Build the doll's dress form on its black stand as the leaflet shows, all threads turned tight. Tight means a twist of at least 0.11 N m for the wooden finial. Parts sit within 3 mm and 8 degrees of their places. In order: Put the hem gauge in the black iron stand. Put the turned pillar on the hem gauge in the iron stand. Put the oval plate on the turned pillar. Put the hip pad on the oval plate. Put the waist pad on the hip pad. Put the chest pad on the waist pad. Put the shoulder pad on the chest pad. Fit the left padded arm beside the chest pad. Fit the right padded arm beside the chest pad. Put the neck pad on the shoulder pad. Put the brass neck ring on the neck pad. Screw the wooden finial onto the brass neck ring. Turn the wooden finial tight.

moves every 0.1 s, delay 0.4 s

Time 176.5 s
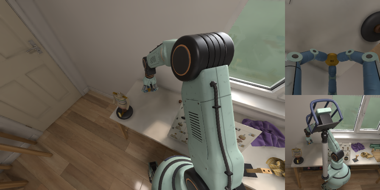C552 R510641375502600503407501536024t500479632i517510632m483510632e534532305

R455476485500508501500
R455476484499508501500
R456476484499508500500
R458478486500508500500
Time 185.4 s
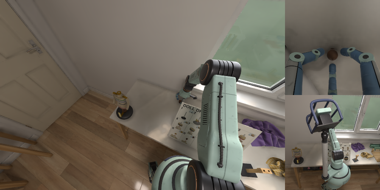C552 R591687383499600500405500467042t500471646i525515647m475514646e574562326

Rt500510500i496497500m504498500
hold
Rt500505500i495497500m504497500
Rt500503500i495498500m504497500
Rt500501500i495498500m504497500
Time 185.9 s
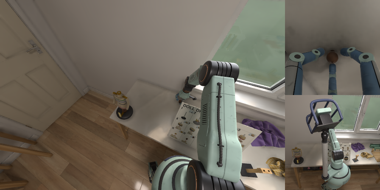C552 R591689383500600501405500468042t500471646i525515647m475514646e574563326

Rt500503499i496498499m503498499
Rt500508497i491494496m509495496
Rt500511495i487492493m513493493
Rt500510496i489493494m511494494
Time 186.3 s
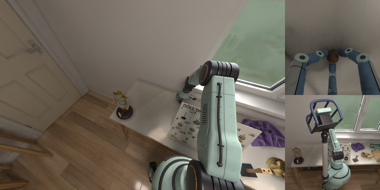C552 R591689383500600501405500468029t500479647i520512647m480512647e574563326

Rt500508497i490494495m510495496
Rm509495496
hold
Ri491495495
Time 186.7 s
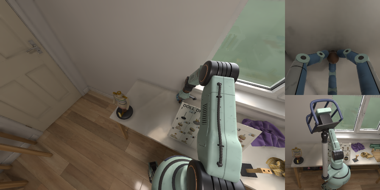C552 R591689383500600501405500468023t500482646i517510646m482510646e574563326

R500495500t500507497i491495496m508496497
R500484500i492496496
R496473499500499500500
R488464498500497500500t500506497
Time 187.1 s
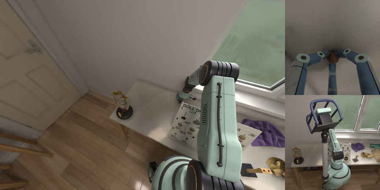C552 R591689383500600501405500468023t500482646i517510646m482510646e574563326

R476463496500494500500
R463469493499490500500
R455474491499487500500t500507497i490494495m509495495
R453475491499487501500t500508497m510494495
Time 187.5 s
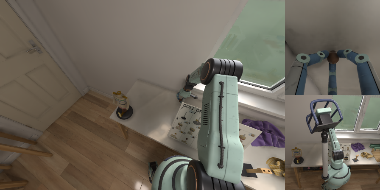C552 R590683383500600501406500467023t500482646i517511646m482510646e573558324

R453475491499487501500i489493495m511494495
R453476491500487501500t500509496i488493494m511494495
R452475491500487501500
R452475491499487501500i489494495m510494495
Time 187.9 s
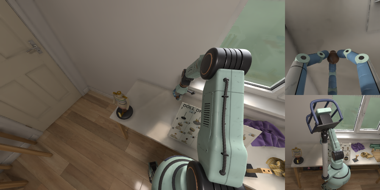C552 R575669380500600501411500454023t500482646i517511646m482510646e564546319

R452475492499487501500
R454476491500487501500
R453476491500487501500
R453476491499487500500
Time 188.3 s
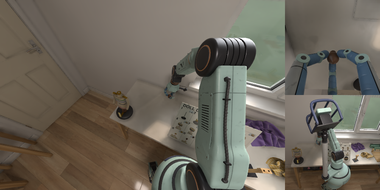C552 R555658376499600501422500438023t500482646i517510646m483510646e554536312

R452475492499487500500
R454475492500487501500
R454476491500487501500
R454476491500487501500
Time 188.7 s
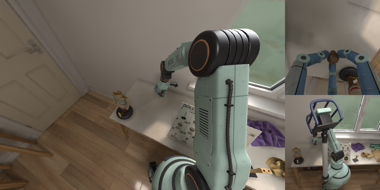C552 R534647372499600500435499424023t500482646i517511646m482510646e545530305

R453476492499487501500
R452475492499487501500
R452475491500487501500
R453476491500487501500
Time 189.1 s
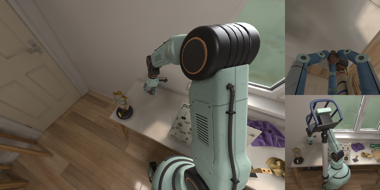C552 R513636367499600500452499412023t500482646i517511646m482510646e537526299

R453476491500487501500
R453476491500487501500
R454476491500488501500
R455477492499488501500
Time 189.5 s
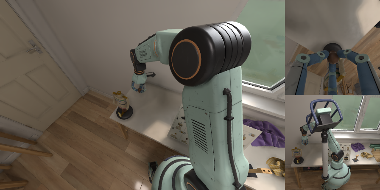C552 R493625363498600500470499405023t500482646i517511646m482510646e530525295

R464486493499490501500m511495496
R476499496500493501500
R488505498
R495503499500499500500
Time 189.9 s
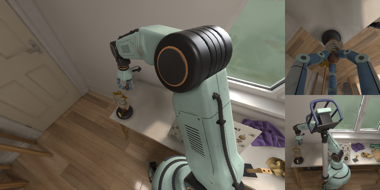C552 R472614359498600500489499401023t500482646i517511646m482510646e522526293

Rt500507497i490494495m510495495
Ri491495496
Rm509495495
R501502500
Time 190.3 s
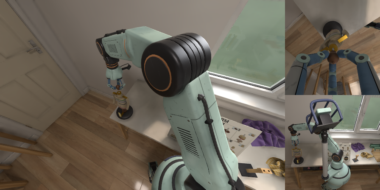C552 R461612357497600499500499400023t500482646i517511646m483510646e517529293

R501504500
R500505500t500508497i489494495m510495496
R500505500m511495495
R500505500
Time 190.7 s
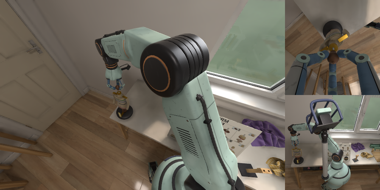C552 R461612357497600499500499400023t500482646i517511646m483510646e516529294

R500505500
R500505499i490495496m510495496
R500505499
R500505500t500506497i491495496m508495496
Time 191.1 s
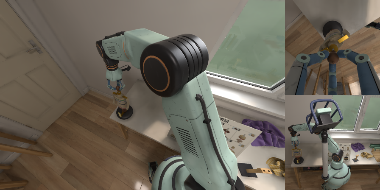C552 R461614357497600499500499400023t500482646i517511646m483511646e516530294

R500505500m508496496
R500505500t500505498i492496497m507496497
R500506500i491495496m508496497
Rt500506497i490495495m509495496
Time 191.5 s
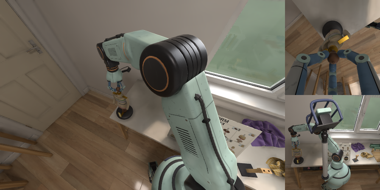C552 R461616357497600499500499400023t500483646i517511646m483511646e516530294

R500502500
Ri491495496
Rt500507497i490494495m510495495
Rt500508497i489494495m512494495
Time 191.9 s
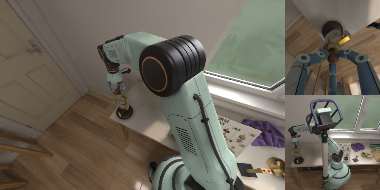C552 R461619357497600499500499400023t500482646i517511646m482511646e516531295

R500500500500503500500t500509496i489493494m512494494
R500500500500508500500
R500500500500518500500t500508497i489494495
R500500500500528500500
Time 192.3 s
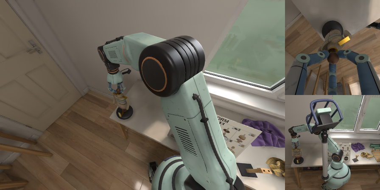C552 R461619357497600499500499400023t500482646i517511646m482511646e516531295

R500500500499538499500
R500500500499547499500
R500500500499551500500t500507497i490495496m510495496
R500500500499553500500m509495496
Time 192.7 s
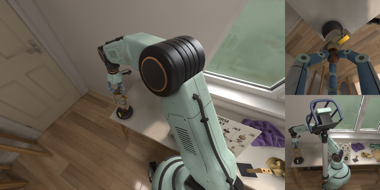C552 R461619357497600499486499401023t500483646i517511646m483511646e515531295

R499500501499554499500t500506497i490496496m508495496
R499500501499554499500i491496496m507495496
R499500501499552500500t500505497i491497496m506495497
R499500501499552500500t500506497i489497495
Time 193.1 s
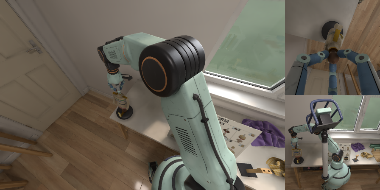C552 R461619357497600499429498430023t500483646i518511646m483511646e516530294

R499500501499553499500t500508497i488496495m508495497
R499500502500553499500t500511496i485495494m511494495
R499500502500553500500t500512495i484495493m512494494
R500500502499553500500t500511495i485495493m511494495
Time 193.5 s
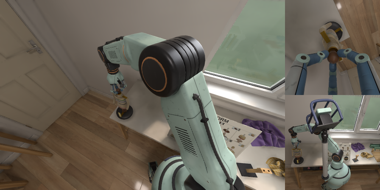C552 R461619357498600499400498502023t500482646i518510646m483511645e515531295

R500500502499553500500t500510495i487497494m509495495
R499500502500553499500t500509496i488497495m508496496
R500500502500553499500i489498495
R500500502499553500500i489497495
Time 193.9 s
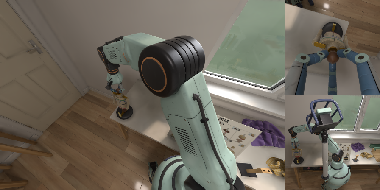C552 R461619356498600499432499573022t500481646i518510646m484510645e515531295

R500500503499553500500t500510496m510496496
R500500503500554500500
R501500502500553499500t500511495i489496495m511496495
R501500502499552499500
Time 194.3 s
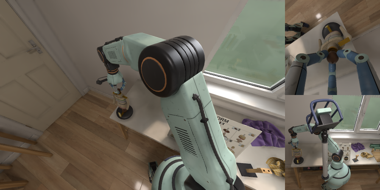C552 R461619356498600499504501600023t500481646i517510646m483509645e515531295

R501500502499553500500
R501500502500553500500
R501500502500553499500
R501500502499553499500
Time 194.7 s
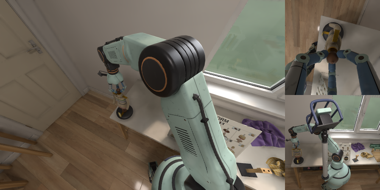C552 R461619356498600499574502567023t500481646i516510646m482509646e515531295

R501500502499547500500t500511495i490494495m513496494
R501500501499535500500
R501500501500521499500
R501500501500509499500
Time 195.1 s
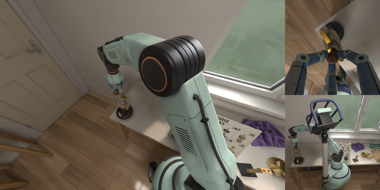C552 R460620356497600499600503494023t500481646i516511645m482509646e515531295

R501500501500502500500i490492495m513494494
hold
hold
R501500501500497500500t500505498i494496498m507497498
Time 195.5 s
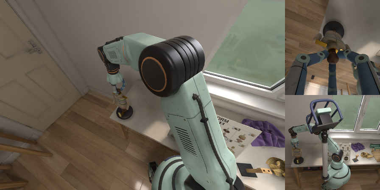C552 R460620356497600499583502444023t500482646i516511645m482510646e515531295

R501500501500495500500t500501500i499500500m501500500
R501500501500491500500t500498500i502501500m498501500
R501500501500486500500t500496500i504502500m497502500
R501501501501476500500
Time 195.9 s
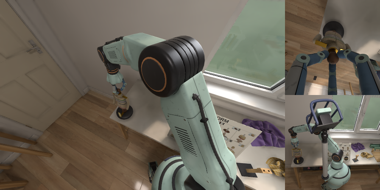C552 R460620357497600499582502442023t500482646i516511646m482510646e515531295

R501500500501466500500i501500500
R500500499501457501500
R500500500501450501500t500498500i500499500m501500500
R500500500501448500500i502500500m500501500
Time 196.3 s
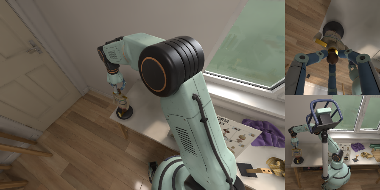C552 R461620357498600499590502457029t500479646i519513646m479511646e515531295

R500500500501447500500t500498500
R500500500500447501500
R501500500500448501500t500499500
R500500500501448500500
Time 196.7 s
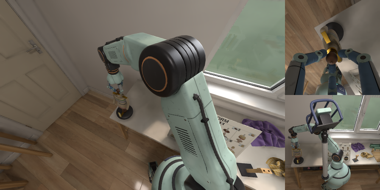C552 R461620357497600500597503522031t500477646i520512646m479512646e516530294

R500500500501447500500
R500500500501447501500
R500500500501447501500
R500500500501447500500
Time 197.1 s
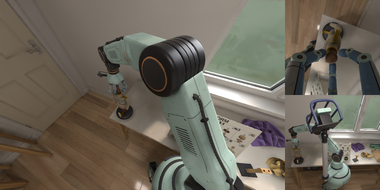C552 R461620357497600499552502585034t500475646i521513646m478513646e516531295

R500500500501447500500
R500500500501447501500
R500500500501447501500
R500500500501447500500
